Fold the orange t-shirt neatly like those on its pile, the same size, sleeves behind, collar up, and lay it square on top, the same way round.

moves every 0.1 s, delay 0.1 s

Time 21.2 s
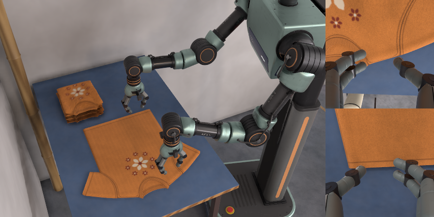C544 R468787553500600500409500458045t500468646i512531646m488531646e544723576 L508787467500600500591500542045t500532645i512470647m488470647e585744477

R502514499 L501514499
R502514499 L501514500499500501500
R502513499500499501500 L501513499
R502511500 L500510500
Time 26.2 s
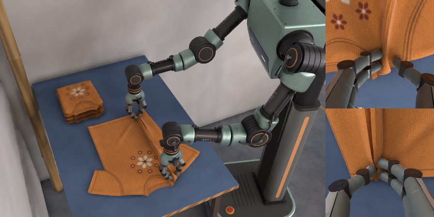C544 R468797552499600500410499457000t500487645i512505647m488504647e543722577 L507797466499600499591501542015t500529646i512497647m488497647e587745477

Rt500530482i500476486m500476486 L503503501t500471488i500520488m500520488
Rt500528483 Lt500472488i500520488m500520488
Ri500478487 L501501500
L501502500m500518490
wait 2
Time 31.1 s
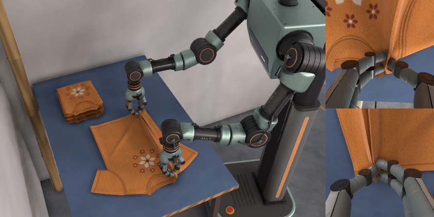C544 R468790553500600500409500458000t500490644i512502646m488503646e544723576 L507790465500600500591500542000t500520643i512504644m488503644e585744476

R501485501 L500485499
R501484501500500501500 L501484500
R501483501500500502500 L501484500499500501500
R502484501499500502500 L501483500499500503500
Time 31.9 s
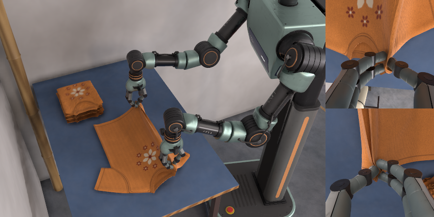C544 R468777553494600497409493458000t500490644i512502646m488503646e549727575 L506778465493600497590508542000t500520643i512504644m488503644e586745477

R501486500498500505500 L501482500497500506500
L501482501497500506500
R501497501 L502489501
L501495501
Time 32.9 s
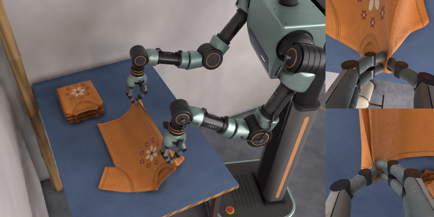C544 R468774553489599495410488459000t500490644i512502646m488503646e551729575 L506771465485599493589516542000t500520643i512504644m488503644e587745479

R501496501e499496501 L501496500e500497499
R501491501e499491501 L501491500e500491499
R501484501e499484501 L501484500e500484499
R501478501e499479501 L501478500e499479500
R501472501e498476500 L501472501e498477499
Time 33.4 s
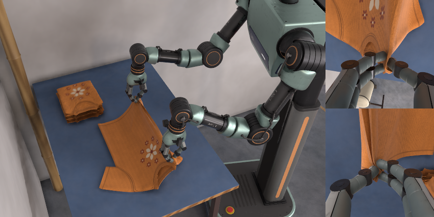C544 R468769553489599495410488459000t500490644i512502646m488503646e551723575 L506767465485599493589516542000t500520643i512504644m488503644e587740478

R501472500e498477500 L501471501e497477499
R501475500e498478500 L501475501e498478499
R501478500e499478501 L501479500e500478499
R501479501e499478501 L501480500e500479500
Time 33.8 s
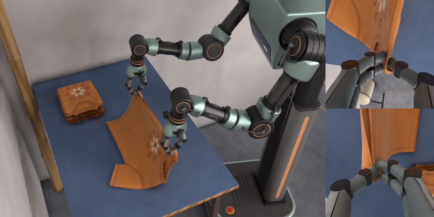C544 R468759552489599495410488459000t500490644i512502646m488503646e551714574 L506756465485599493589516542000t500520643i512504644m488503644e587731478

R501478501e499478501 L502478500e500478500
R501477501e499478501 L502477501e499478500
R501478501e499478501 L501478501e499479500
R501479501e499478501 L501479501e499479500
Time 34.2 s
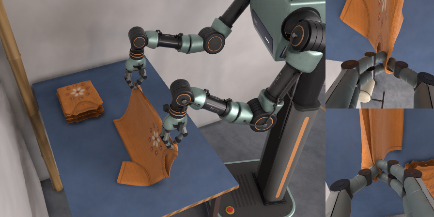C544 R468750553489599495410488459000t500490644i512502646m488503646e551705574 L506747465485599493589516542000t500520643i512504644m488503644e587722478

R501478501e499477501 L501478500e499478499
R501478501e499478501 L501478500e499479499
R501478501e499478501 L501477500e499478499
R501479500e499478501 L501479501e500478500
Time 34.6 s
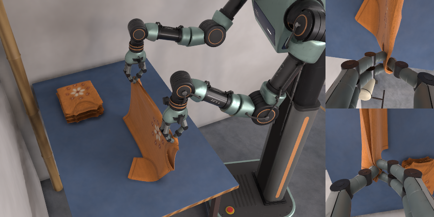C544 R468741553489599495410488459000t500490644i512502646m488503646e551696575 L506738465485599493589516542000t500520643i512504644m488503644e587713478

R501483501e499479501 L501483501e501479500
R501488501e499484502 L501489501e501484500
hold
hold
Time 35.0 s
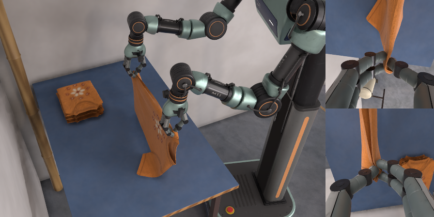C544 R468735553489599495410488459000t500490644i512502646m488503646e551690575 L506733465486599493589516542000t500520643i512504644m488503644e588706478

L501498500
hold
hold
hold
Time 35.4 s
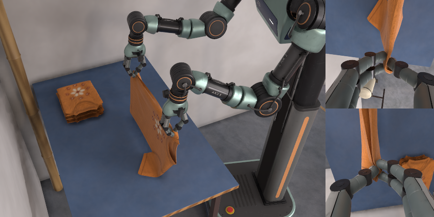C544 R468735553489599495410488459000t500490644i512502646m488503646e551690575 L506733465486599493589516542000t500520643i512504644m488503644e588707478

hold
R501499501 L500498501 B499499501
R500499502 L497499501500501500500 B498498503
R499498503500501501500 L495499501 B497497505
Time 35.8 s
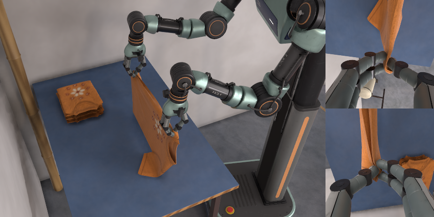C544 R468735552489599495410488458000t500490644i512502646m488503646e551690575 L506733465486599493589516542000t500520643i512504644m488503644e587706479

R498498504 L495498502500501501500 B497495507
R498499504500502500500 L493498502500502501500 B495494509
R497499505499502500500 L490498502500503500500 B494493511
R496498506499503500500 L488498503500503500500 B493492512
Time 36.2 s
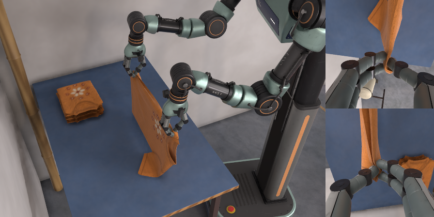C544 R468735552489599495410488458000t500490644i512502646m488503646e551690577 L506733465485599493589516542000t500520643i512504644m488503644e588705481

R496498506500503500500 L488499502500503500500 B493491513
R495499507500503500500 L486499503500503500500 B492490515
R495499507500503500500 L484499502500503500500 B491489517
R494498508500503501500 L484498503500503501500 B491488517
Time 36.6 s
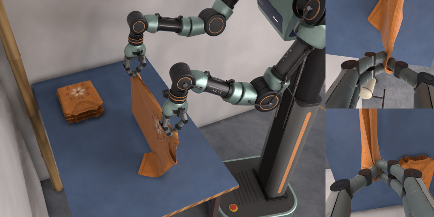C544 R468735553489599495410488459000t500490644i512502646m488503646e550689580 L506733465486599494590516541000t500520643i512504644m488503644e588703484

R494498508500504501500 L483498503499504501500 B490488518
R494499508500504500500 L482498503499504500500 B490487519
R494499509500504500500 L482498503500504500500 B490487520
R494499508500504500500 L481499503500504500500 B489486520
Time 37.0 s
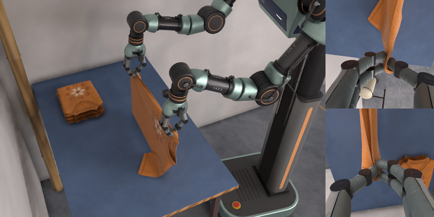C544 R468735553489599495410488459000t500490644i512502646m488503646e549687584 L506733465486599493590516541000t500520643i512504644m488503644e588699488

R493499508500504500500 L481499503500504501500 B489487520
R493498508500504500500 L481498503500504501500 B489487520
R494498509500504500500 L482498503500504500500 B490487520
R494499508500504500500 L481499503500504500500 B490487520
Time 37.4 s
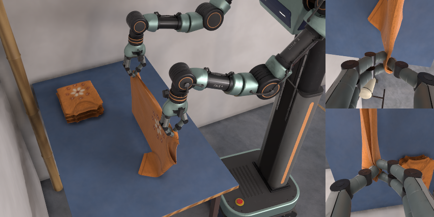C544 R468735553489599495410488459000t500490644i512502646m488503646e548686587 L506733465485599493589516542000t500520643i512504644m488503644e588695492

R493499508500504501500 L482499503500504501500 B490487519
R494499508500503501500 L483498503500504501500 B490488518
R495498507500503500500 L484498502500503500500 B490488517
R496498506500503500500 L485498502500503500500 B491489516
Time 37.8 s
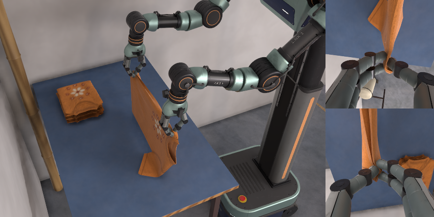C544 R468735553489599495410488458000t500490644i512502646m488503646e547685590 L506733465485599493590516541000t500520643i512504644m488503644e589690495

R496499506500503500500 L488499502500503500500 B492490514
R496499505500503500500 L488499502500503500500 B493491513
R496498504 L489499501499502501500 B494493512
R497499504500502500500 L492498501499502501500 B495494510
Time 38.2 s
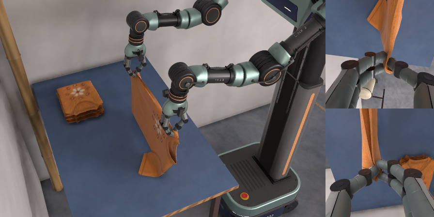C544 R468735553489599495410488459000t500490644i512502646m488503646e546684592 L506733465486599493590516542000t500520643i512504644m488503644e589686498

R499499504500502500500 L494498501500502500500 B496495508
R500498503 L496498501 B497495506
R500499502 L497499501 B497497505
R500499501
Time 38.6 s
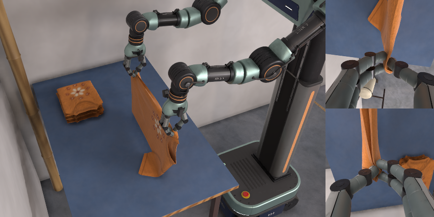C544 R468735553489599495410488458000t500490644i512502646m488503646e545683593 L506733465485599493589516542000t500520643i512504644m488503644e589683499

hold
hold
hold
R501499501
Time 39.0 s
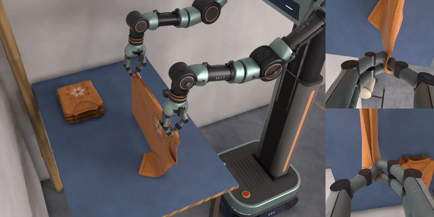C544 R468735553489599495410488458000t500490644i512502646m488503646e545683593 L506733465485599493589516542000t500520643i512504644m488503644e589683499

L501498501
hold
hold
hold
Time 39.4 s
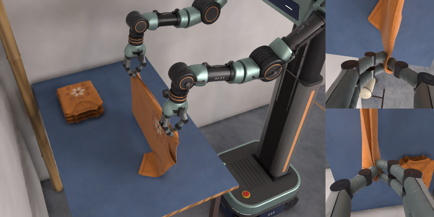C544 R468735553489599495410488458000t500490644i512502646m488503646e545683593 L506733465485599493589516542000t500520643i512504644m488503644e589683499

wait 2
R503496501 L503496501
R505492503499500501500 L505494502
R507490503499500502500 L507493503500500501500
R508490504 L508492504
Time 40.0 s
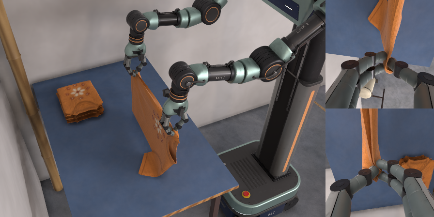C544 R469734553488599494410487458000t500490644i512502646m488503646e547685594 L507732465485599493589516542000t500520643i512504644m488503644e590685499

R508489503500500502500 L508490504499500501500
R508488504499500502500 L509490504499501501500
R508488504499500503500 L509490504499501502500
R509488505499500503500 L509490504
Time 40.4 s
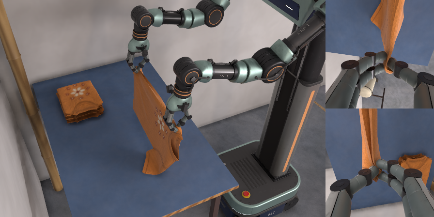C544 R472729554485599493411484458000t500490644i512502646m488503646e551689595 L510728467483598492589518541000t500520643i512504644m488503644e593688501

R510487505499500503500 L510489505499500502500
R510486505499500503500 L511488505499500502500
R511487505499500503500 L511489505499500502500
R511487505498500503500 L511488504499500502500
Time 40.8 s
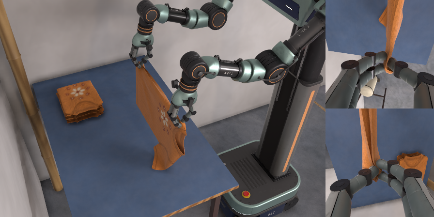C544 R475724556481598491411479459000t500490644i512502646m488503646e555692595 L514724469480598491589522541000t500520643i512504644m488503644e596691504

R511488505498500503500 L511488504499500503500
R511487505499500503500 L512488505499500503500
R512488505499500503500 L512489506498500503500
R511488505499500503500 L511489505498500503500
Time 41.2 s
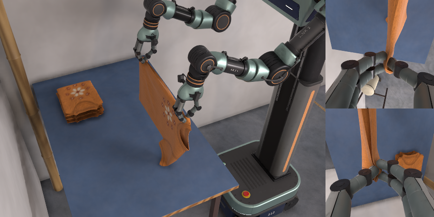C544 R480719558477597489412474459000t500491644i512502646m488503646e560696596 L518719470476597489588526541000t500520643i512504644m488503644e600695507

R511489506499500503500 L511489505499500503500
R511489506498500504500 L511489505499500503500
R511490505498500504500 L511490505498500503500
R511490505499500503500 L511490505498500503500
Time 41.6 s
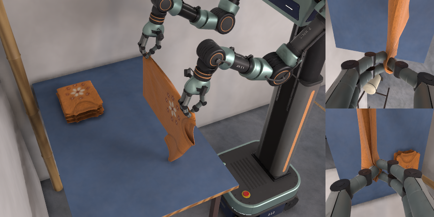C544 R484715560471595487414468460000t500491644i512502646m488503646e565699597 L522715472472595487586531540000t500520643i512504644m488503644e603698510

R510491504499500503500 L510491504499500503500
R509493504499501503500 L509492504499500503500
R508494504499501503500 L508493504499500503500
R507494503499500502500 L507494503499500502500
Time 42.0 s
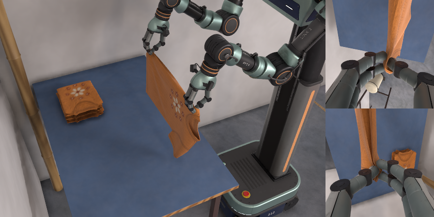C544 R487712562467593485415464461000t500491644i512502646m488503646e569700596 L525712474467593485585536539000t500520643i512504644m488503644e606700513

R505496502 L505496502499500501500
R502498501
hold
hold
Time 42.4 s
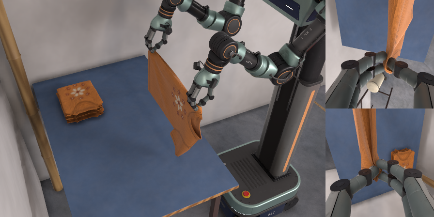C544 R489711562466593484416463461000t500491644i512502646m488503646e570701596 L527711475466593484584537539000t500520643i512504644m488503644e606700514

hold
hold
L502498500
hold
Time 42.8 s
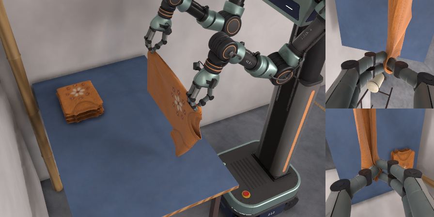C544 R488711562466593485416463461000t500491644i512502646m488503646e570701596 L527711474466593484584537539000t500520643i512504644m488503644e606700514

hold
hold
hold
L502499500
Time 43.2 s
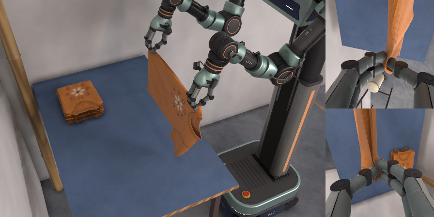C544 R488711562466593485416463461000t500491644i512502646m488503646e570701596 L527711474466593484584537539000t500520643i512504644m488503644e606700514

hold
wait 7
L501499500
R499501500500500501500 L498501500
R496503499 L496503499499501501500
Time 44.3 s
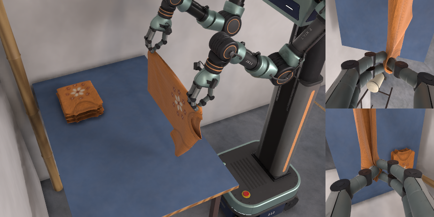C544 R488711562466593484416463461000t500491644i512502646m488503646e570701596 L527711474466593484584537539000t500520643i512504644m488503644e606700513

R495505498499500501500 L495505498
R494505497 L494505497
R493506497499500502500 L493505497499500501500
R492505497 L492505496499500502500
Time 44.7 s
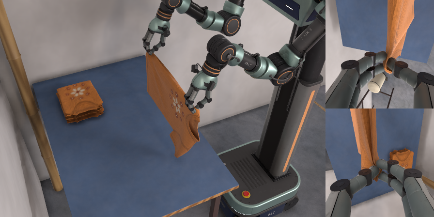C544 R486714561465592484416462461000t500491644i512502646m488503646e569701597 L524713473465592484584538538000t500520643i512504644m488503644e606700513

R492505497499500502500 L491506496
R491505496499500502500 L490505496499500502500
R490506496499500502500 L490505496499500502500
R489506495499500502500 L490505495499500503500
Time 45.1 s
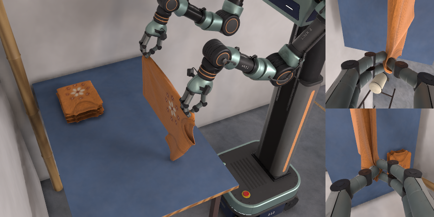C544 R481717559462591483417459462000t500491644i512502646m488503646e568700598 L519716471463591483583541538000t500520643i512504644m488503644e605699511

R489506495499500502500 L489505495
R489506495499500502500 L489506495499500502500i500518489
R488507495499500503500 L489507494499500503500
R488507495499500503500 L489507494499500503500
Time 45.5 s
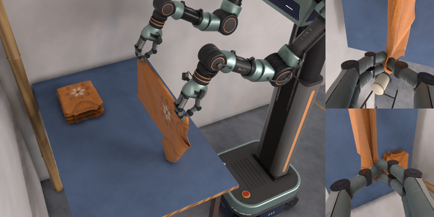C544 R476719557460590482418456462000t500491644i512502646m488503646e565699598 L514719469461590482582543537000t500520643i512504644m488503644e604698509

R489508495499500503500 L489508495499500503500
R489509496499500503500 L489509495498500503500
R490510496499500503500 L490510495498500503500
R490511496498500503500 L490510496499500503500
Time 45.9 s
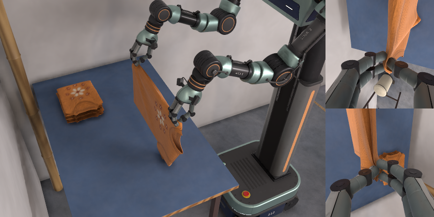C544 R470724554457588480420452463000t500491644i512502646m488503646e564699598 L509724466457588480580548537000t500520643i512504644m488503644e603698508

R490511495498500503500 L490511496499500503500
R489512495498500503500 L490512495498500503500m500519489
R489512495498500504500 L489512495498500504500
R490513496499500504500 L490512495498501504500
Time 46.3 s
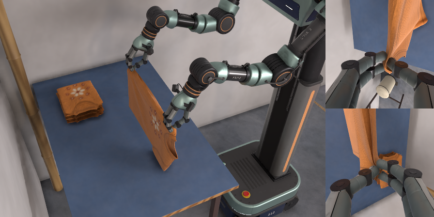C544 R465729551453585478422448464000t500491644i512502646m488503646e562698599 L504729464453586478578552536000t500520643i512504644m488503645e603697507

R490513496499500504500 L490512495499501504500t500475489
R490512495498500504500 L490512495499500503500
R490512495498500503500 L490512495498500503500
R490512496498500503500 L490512496498500504500t500475488m500519488
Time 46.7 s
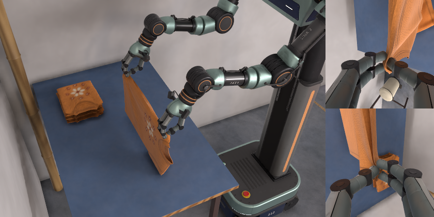C544 R461735549449583477425444465000t500491644i512502646m488503646e561698599 L499734462450583477576555535000t500519643i512504644m488503645e602696506

R489512496498500504500 L490512495498500504500i500519489
R490512496499500504500 L490511495498500504500
R490511496499500504500 L490511495498500504500
R490511496498500504500 L491511496498500504500
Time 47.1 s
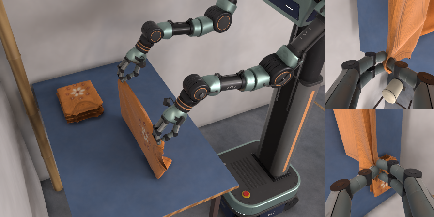C544 R456740547446580475427440466000t500491644i512502646m488503646e559696599 L494739459445580475573560533000t500519643i512504645m488503645e600695504

R490511495498500504500 L491511496498500504500
R490510495498500504500 L490510496498500504500
R491510496498500504500 L491509496499500504500
R491510496498500504500 L491509496499500504500
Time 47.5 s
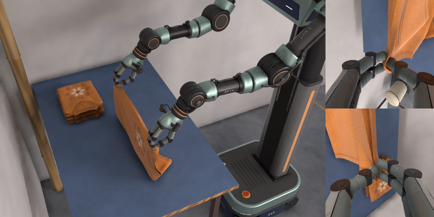C544 R451746545441576473431435469000t500491644i512502646m488503646e556694598 L489745457441576473569565531000t500519643i512504645m488503645e598693503

R491509496499500504500 L491509495498500503500
R492508497499500503500 L492509496498500503500
R492508497498500503500 L492508496498500503500
R493508497498500503500 L493508497499500503500
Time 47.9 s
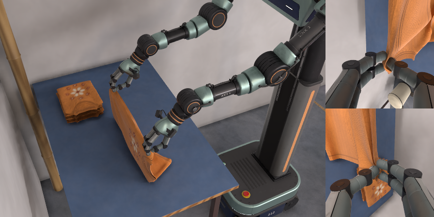C544 R447749543438573472434432470000t500491644i512502646m488503646e552691597 L485749455438573471566568530000t500519643i512504645m488503645e594689500

R493507497499500504500 L493506497499500504500
R493507498499500503500 L495507497499500503500i500518488
R494506498499500503500 L495506497498500503500
R494505498499500503500 L495505497498500503500
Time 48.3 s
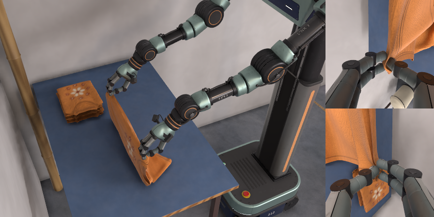C544 R443753541434569470437428471000t500491644i512503646m488503646e548687595 L481753453434569470563572529000t500519643i512504645m488503645e590684498

R495505498499500503500 L496505497
R496503499499500502500 L498502499499500502500e476462487
R500502500 Le484474492
hold
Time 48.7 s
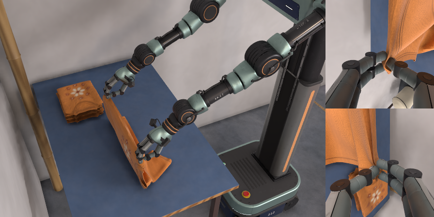C544 R440756540432567469439426472000t500491644i512503646m488503646e542679593 L479754452432567469561575528000t500519643i512504645m488503645e582672494

R504497502
Lt500475488
hold
hold
